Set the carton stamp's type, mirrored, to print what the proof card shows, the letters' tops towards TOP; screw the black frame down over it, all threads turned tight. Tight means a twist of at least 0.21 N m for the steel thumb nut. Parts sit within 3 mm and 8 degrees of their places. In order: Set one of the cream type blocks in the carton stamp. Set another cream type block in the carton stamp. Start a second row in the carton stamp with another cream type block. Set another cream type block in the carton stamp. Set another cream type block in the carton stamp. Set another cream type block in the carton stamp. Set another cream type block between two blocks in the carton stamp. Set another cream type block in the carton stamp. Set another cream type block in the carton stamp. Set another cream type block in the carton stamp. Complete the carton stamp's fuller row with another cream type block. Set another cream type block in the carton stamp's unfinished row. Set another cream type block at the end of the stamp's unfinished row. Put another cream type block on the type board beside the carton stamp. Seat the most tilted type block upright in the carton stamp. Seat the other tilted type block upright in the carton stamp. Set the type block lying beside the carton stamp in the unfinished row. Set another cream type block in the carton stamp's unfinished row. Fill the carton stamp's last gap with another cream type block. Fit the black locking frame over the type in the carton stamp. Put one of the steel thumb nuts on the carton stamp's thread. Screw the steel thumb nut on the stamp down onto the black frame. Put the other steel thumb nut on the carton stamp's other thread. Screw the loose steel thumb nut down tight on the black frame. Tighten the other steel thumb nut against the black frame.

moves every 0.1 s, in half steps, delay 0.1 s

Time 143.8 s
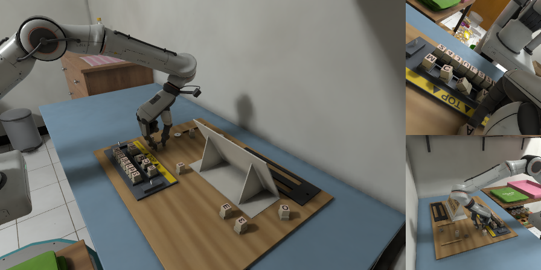C530 R462623440500600499415499447007t522544677i522583678m509564590r485561580l468559573e402528414

Rt500499500i500502500
Rt500498500i500502500
Rt500498500i500503500
Rt500492499i499511499m500500503r500499502l501498503
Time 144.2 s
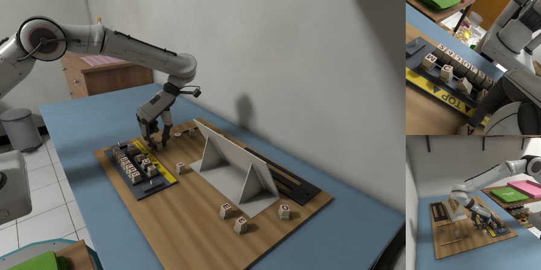C530 R462623440500600499415499447011t522542677i523585678m509564590r485561580l468559573e402528414

Rt499493500i498512500m500496506r501495505
Rt499496500i499509500m500498510r500497509l501497508
Rm500500505r500499505l501499504
R498494499m500500503r500500504
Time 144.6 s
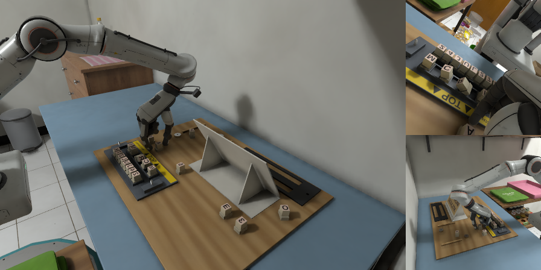C530 R462623440500600499415499447022t521536677i521597678m509561599r486557588l469556579e402528414

R498488499i500499500m499500503r500500503l501500502
R498478499m499500503r500499504
R499472497m500500503r500500503l500500502
R498476499m500500503r500500503l500500502
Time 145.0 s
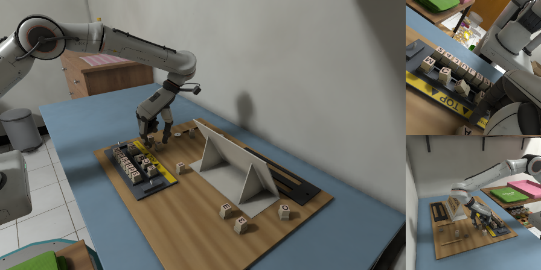C530 R462619440500600499415500447021t521536677i522597678m509561601r486557592l470556581e401527414

R500488500m500500503l500500503
Rm500501503
hold
R499498497m500501502l501499501
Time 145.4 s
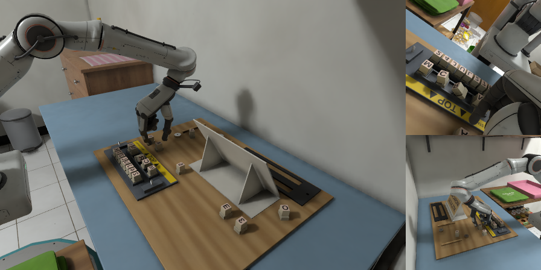C530 R462618440500600499415499447021t521536677i522596678m509561605r486557594l469556584e401527414

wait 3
R499496497
hold
R498498499
R498500499
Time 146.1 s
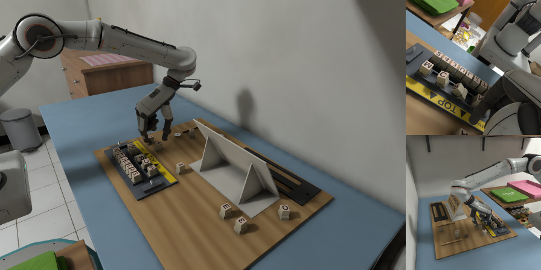C530 R463617440500600499415500447022t521536677i522596678m509562605r486557594l470555585e401527414

R497496497t500504500i500497500
R495482490504500501500t500504499i500497499
R492468476510498506500t500508498i500493498m500500498r500501498l500501498
R483474444523496513500t500501500i500499500m499500500r500501500l500501500
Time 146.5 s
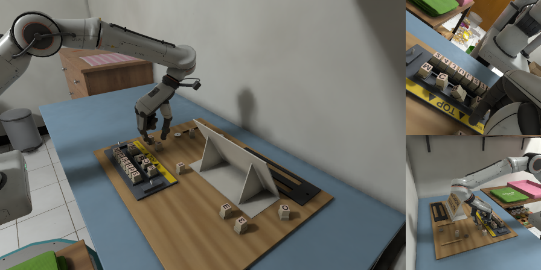C530 R462614438498600502416500446015t522541676i522593677m509562605r486557593l470555584e400524411

R475488415534494522500t500504500i500496500m500500499r500500499l500500499
R473498405537494525500t501507499i501493499m500500496r500500496l500500497
R473502410535494525500t500499500i499500500m500500501r500500501l500499501
R479506434524496520500i499502501
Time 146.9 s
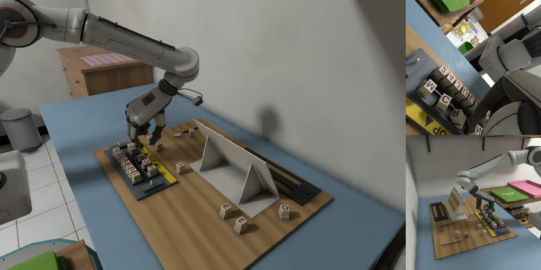C530 R455613421481594528418501442007t522546676i522588677m509561602r486557591l469556582e399517397

R486508460514498514500t499495501r500500503
R492506482506498507500m500501501
hold
hold
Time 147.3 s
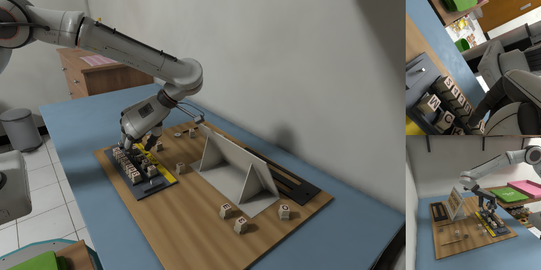C530 R453614415475590535419500442015t521541677i521592678m509562605r486557594l469555585e400517393

hold
hold
Rm499500500
R497500501
hold
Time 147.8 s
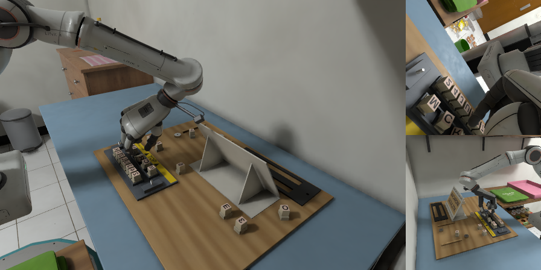C530 R453614416475591534419500441014t521541677i522592678m508562605r486557594l469555585e400517394

Ri501500500
hold
Rm499500500
R498500499
R496510499
R496520499
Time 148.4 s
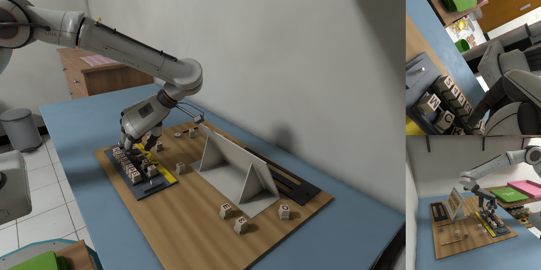C530 R453615416475591534419500441014t521541677i523591678m508562605r486557594l469555585e400517394

R496522499m499500500
R498518499
R498516499i501500500m499500500
R498514499m499500500
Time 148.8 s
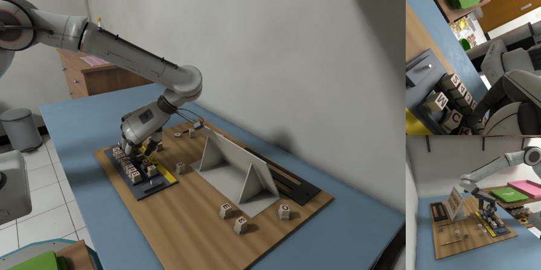C530 R453620416475591534419499441014t521541677i523591678m507562605r486557594l469555585e402518394

R498508499500500500500i501500500m498500500
R498506499i501502500
hold
Ri500505501m499500500
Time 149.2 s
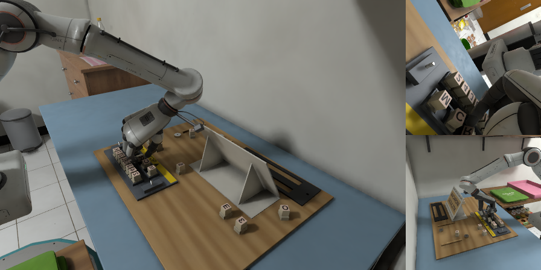C530 R453621416474591534419499441013t521541677i525588677m505562605r486557594l469555585e402519394

Rm499500500
Ri501502500m498500500
Ri502501500
Rt500505500i501497500
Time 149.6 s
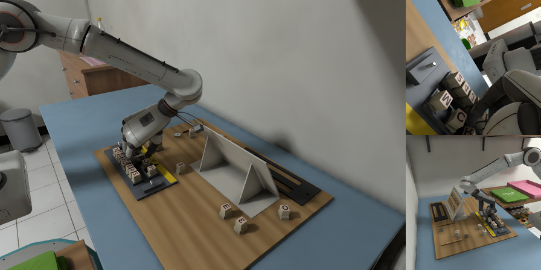C530 R453621416475591534419499441014t521541677i527591678m504562606r486557594l469555585e402519394

Ri500499500
Rt500505500
Rt500504500i501498500m499500500
Rt500504500m498500500
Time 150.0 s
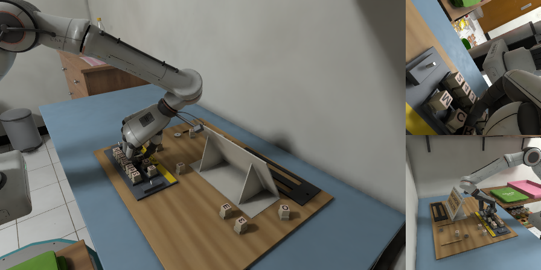C530 R453621416475591534419499441008t521546677i528589678m504562605r486557594l469555585e402519394

Rt500499500
Rt500499500i501496500
Ri499496500m501500500
Ri498496500m502500500
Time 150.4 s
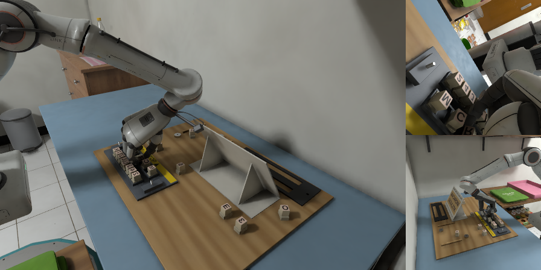C530 R453621416475591534419499441007t521546677i530587679m502562605r486557594l469555585e402519394

Ri497495499
Rt500503499i497497498m502500500
Rt501508498i498494498m502500498r500500498l501501498
Rt501513497i499491497m502499495r500500496l501501496
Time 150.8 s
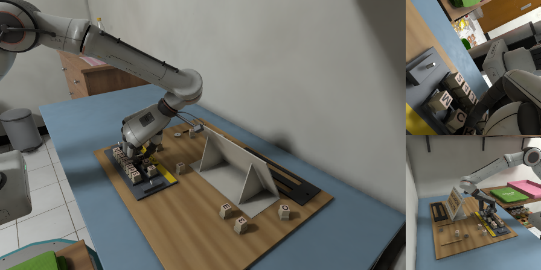C530 R453621416475591534419499441006t521546677i526585678m506562605r486557593l470555585e402519394

Rt501508498i499494498m502500495r500500496
Rt501506499i499495499m502500495r500500496l501501496
Rt501505499m501500496r500500496l501501496
Rt500505499i499495499m501500496r500500496
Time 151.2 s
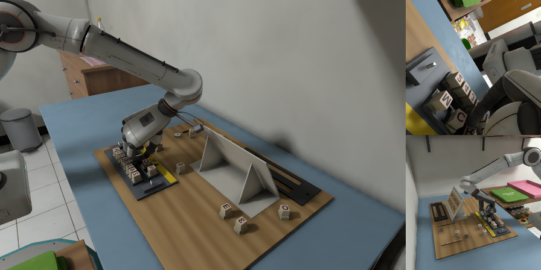C530 R453621416475591534419499441005t520547677i525585678m508562598r486557588l470557579e402519394

Rt500507498i499493498m500500496r500501496l500501497
R497496501t501509497i500492497m501500496r500501496l500501497
R497494501t501510497i500491497m501500496r500501496l500501497
R498486499t501509498i501492498m501500496r499501497l500501497
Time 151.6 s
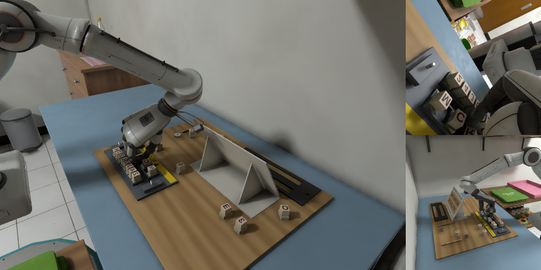C530 R453621416475591534419499441005t520547676i523585678m509562593r486558583l470558575e402519394

R498472499t500506499i500495499m500501497r499502498
R497466501495500496500t500505499m500501499
R493470506484500487500m500501501l500500501
R490480509471500480500r500501501
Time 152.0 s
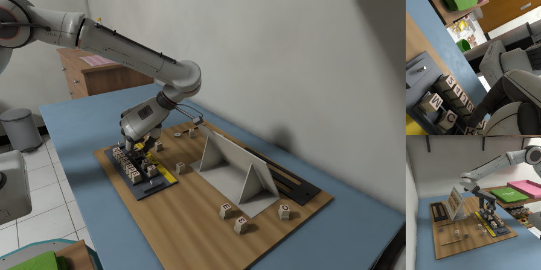C530 R453615416479593529419500442006t519547677i523585678m509563591r486559581l469559574e398515395

R489486513466500476500t501506498i501494498
R489492513465500475500r500501500l501500500
R489492513463500475500
R489492511463498475500
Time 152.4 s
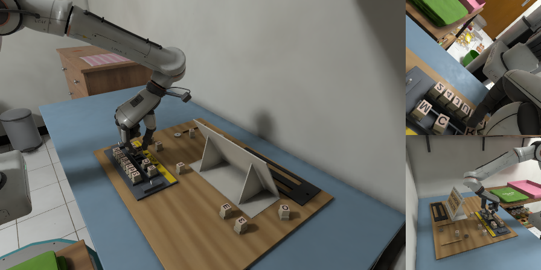C530 R452613417498600503419500442006t519547676i523585678m509563592r486560582l469559574e390510401

R489494513465498475500
R487496512465500475500
R489494511465500473500
R489496511465500473500
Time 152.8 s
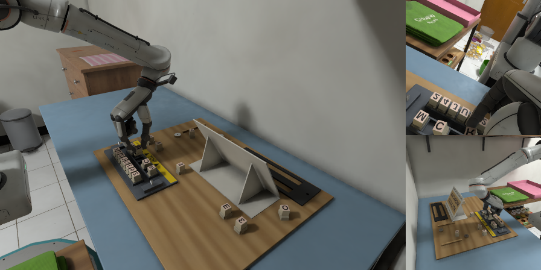C530 R451612419518595476419500441006t518547676i523585678m509563592r486560582l469559574e384509407

R489498511465500473500
R489500511466500476500i500494498
R491498507473500481500t501505499
R492498503482500486500
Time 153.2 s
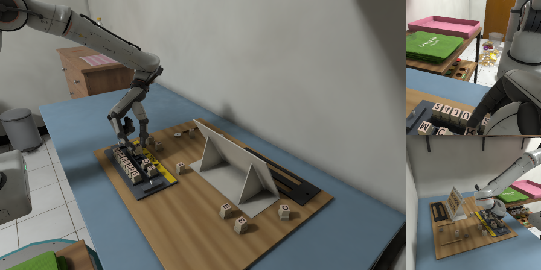C530 R450611420534582454420501440006t518547676i523585678m509563592r486560582l469559574e383511415

hold
R498500499t501506499
hold
hold
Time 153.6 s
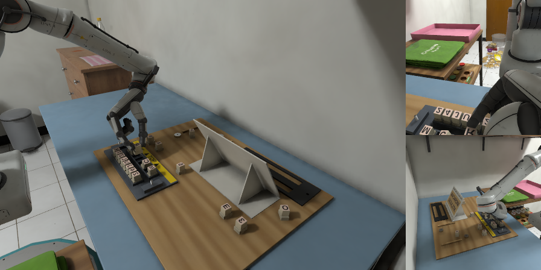C530 R450611420537579452420501440006t518547677i523585678m509563592r486560582l469559574e383512416

R501510496
R502520494500502500500
R502526494
R501524496
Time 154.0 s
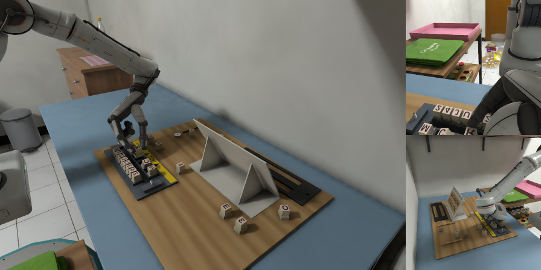C530 R450615420536579451419501441006t518547677i523585678m509563592r486560582l469559574e384514417

R500522496
R499518497i501495499
R499512497
R499508497t501507498i501494498
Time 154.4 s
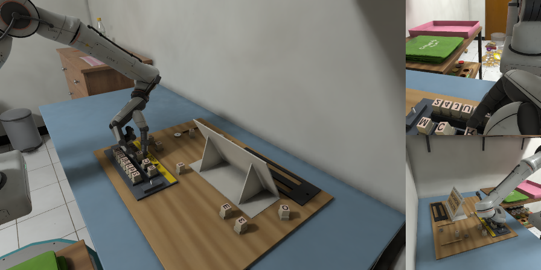C530 R450619420536579451419501441006t518547677i523585678m509563592r486560582l469559574e386515418

Rt501506498i501495498
Rt501507498i501494498
Rt500506499i500495499
hold
Rt500504499i500496499
Rt500502499i500499499
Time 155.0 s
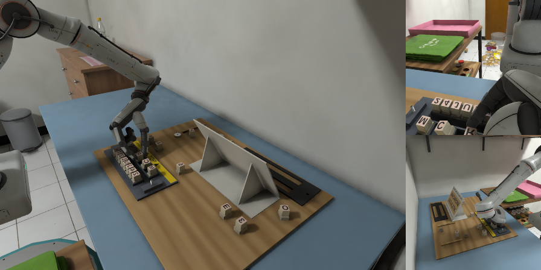C530 R450619420536579451419501441006t518546676i523585678m509563592r486560582l469559574e386515418

Rt500499500i501500500
Rt500499500i500501500
Rt500498500i500502500
Rt501498500i500503500
Rt501497500i500504500
Rm500499502r500499502l500499502
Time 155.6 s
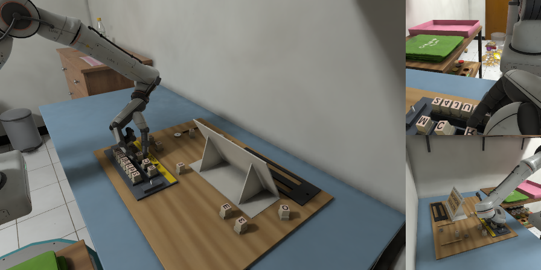C530 R450619419536579451419501441010t519544676i523588678m509563592r486560582l469559574e386515418

Rt501498500i499502500m500501505r500500504l501497504
Rt502499500m499501506r500497508l500499503
Ri499501500m499500506r500498507l500499502
R498492499r500498506l500500502
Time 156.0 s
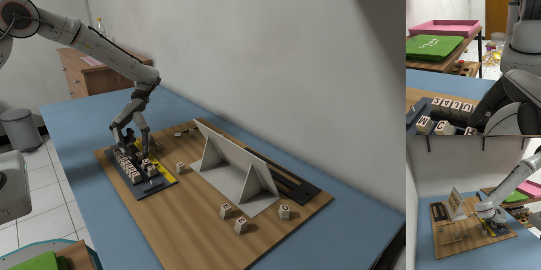C530 R450619419536579451419501441014t520542677i522591678m509564597r486558588l469557578e386515418

R498482499m500500503l500500502
R500474500i499500500m500500503r500500503l501500502
R501472498m500500503l501500502
R499480497m500500503l500500502
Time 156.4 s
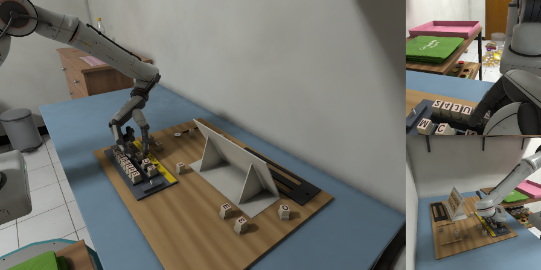C530 R450616420536580452419501441014t521542676i522592678m509563601r486557593l469557580e384513416

Rm500500503l500500502
Rl500500502
Rm500499502
R501498498502500501500l501499502
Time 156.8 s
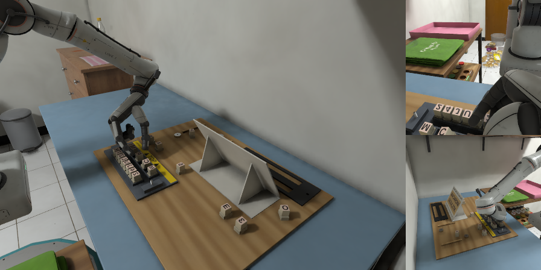C530 R450614420536580451419501441014t521542676i522592678m509562604r486557594l469557583e384513416

R506496490510500508500
R513494477520500514500
R525492465532500523500m499500500
R532490457543500532500
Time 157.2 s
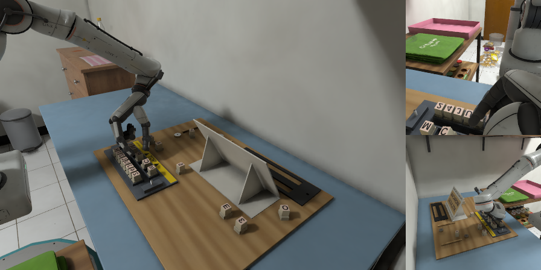C530 R452614417529587460419500441014t521542676i521592678m509561605r486557594l470556584e385511411

R534490453547500534500i501500500
R531492454544500530500
R525496465534500524500
R515498478522500515500
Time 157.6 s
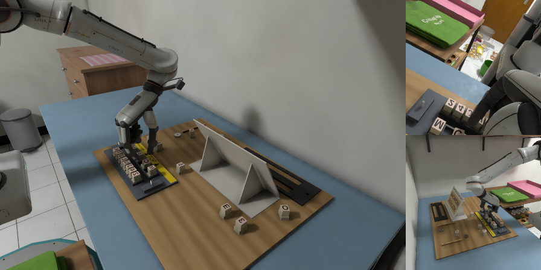C530 R458613409506599491419500441014t521542676i523592678m508561605r486557594l470556584e391511400

R506498490510498506500m499500500
hold
R498498499500500500500
hold
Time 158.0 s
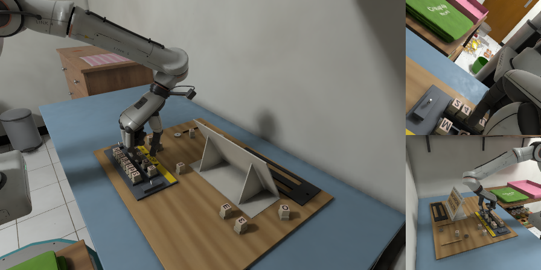C530 R459613408500600499419500441014t521542676i523592678m508562605r486557594l470556584e393512398

Rm499500500
R498502499i501500500
R498508499498502499500m499500500
R498516499498506499500
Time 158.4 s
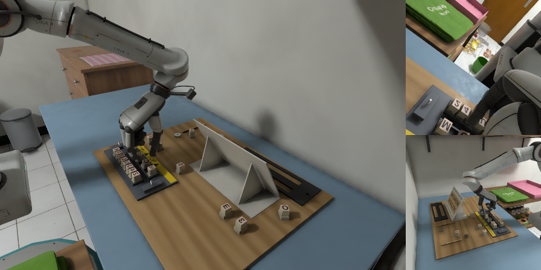C530 R459613408500600499419500441014t521542676i524591678m507562606r486557594l470556584e393512399

R498520499i501500500m499500500
R498518499500502500500
R498514499i501500500
R498512499m499500500
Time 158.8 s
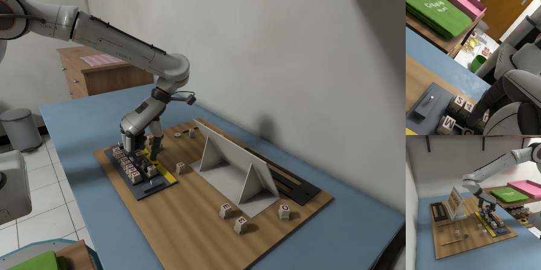C530 R459618408500600498417499444014t521542676i525591678m506562606r486557594l470556584e395514399

R498508499
R498504499i500501500
hold
Ri501501500m499500500
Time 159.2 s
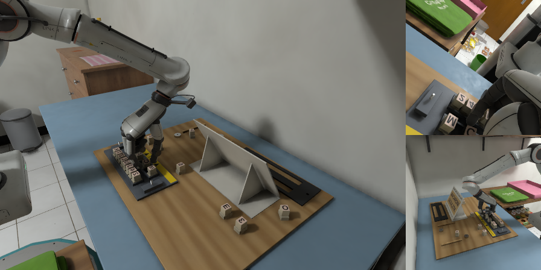C530 R459620408500600498417499444014t521542676i526591678m506562606r486557594l470556584e395514399

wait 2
Rt500505500i499499500
Rm499500500
hold
Rt500504500i500498500
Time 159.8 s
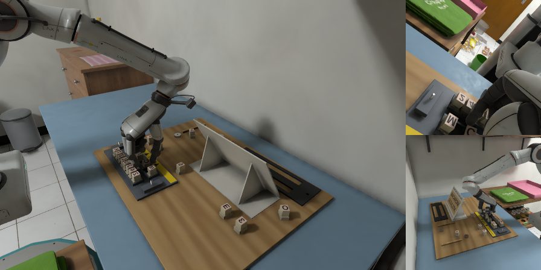C530 R459620408500600498417499444009t521546677i527591678m504562606r486557594l470556584e395514399

Rt500504500m499500500
Rt500504500i501498500
Rt500499500i501498500m498500500
Ri499498500m500501500
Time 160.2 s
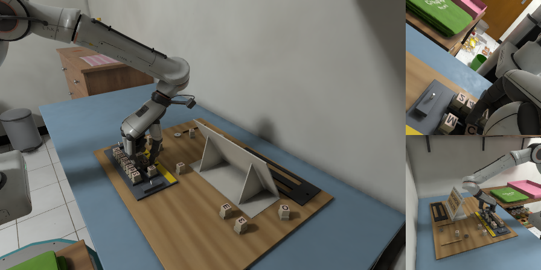C530 R459620408500600498417499444005t521549677i528589678m504562605r486557594l470556584e395514399

Ri498497500m501500500
Ri497496500m502500500
Ri497495500m502500501
Rt500501500i497499499m502500501
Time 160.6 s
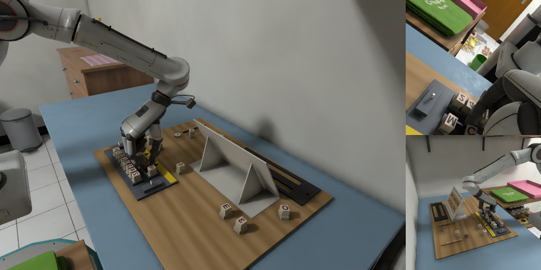C530 R459620408500600498417499444006t521547677i526587679m505561605r486557594l470556584e395514399

Rt501506498i499496498m502500499r500500499l500500499
Rt501511497i500492497m501500496r500500496l500500497
Rt502514496i501489496m501500495l501501496
Rt501512497m501500495r500500496l501501496
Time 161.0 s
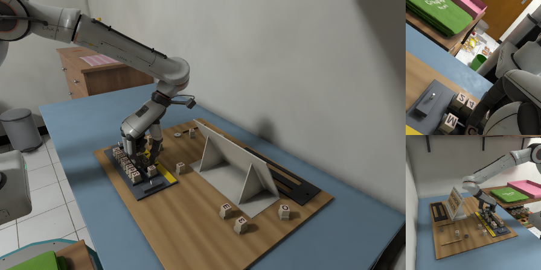C530 R459620408500600498417499444004t521548676i524586678m507562603r486557591l470556582e395514399

Rm501500495r500500496l501501496
Ri500489497m501500496r500500496
Rm501500496r500501496l500501497
Rm501500496r500501496l500501497
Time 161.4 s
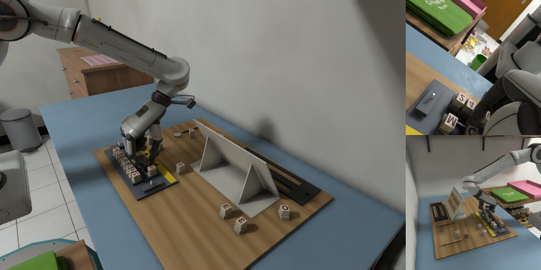C530 R459620408500600498417499444004t520548676i524585678m509562597r486557586l470557578e395514399

R498496499m500500496r500501496l500501497
R498492499m500500496r499501496l500501497
R498484499t501512497m500500496l500501497
R498472499m500501497r499502498l500501498
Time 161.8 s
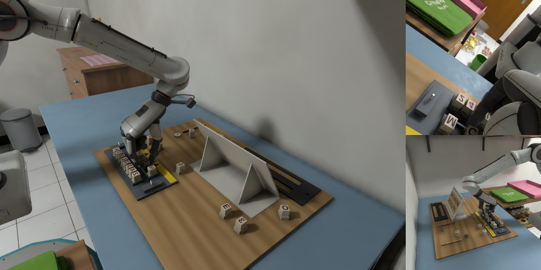C530 R459619408500600498417499444004t520548676i523585678m509562592r486558582l469558574e395513399

R497468501495500496500
R493472506485498488500m500502498r500502499
R489482511475496482500
R486490514468496477500
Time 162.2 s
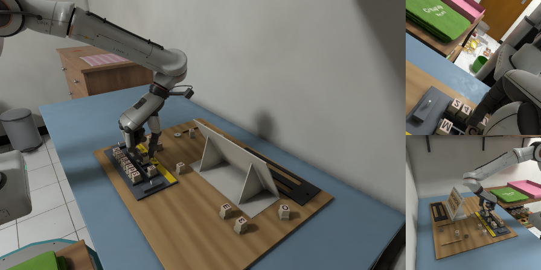C530 R459613408507599491418500443005t519549676i523586678m509564589r486560580l469559572e390511401

R487494512471496476500
R488496508478498480500
R492494503485498488500
hold
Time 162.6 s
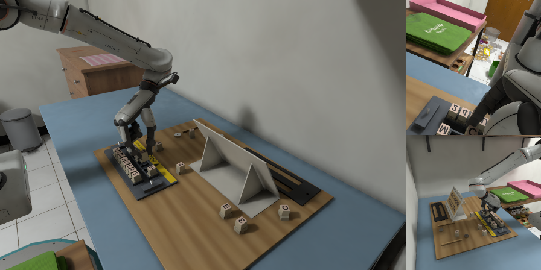C530 R457611410523593472420502440005t519549676i523586678m509564589r486560580l469559572e385509405

hold
Rt500512496
hold
R501506498501504503500
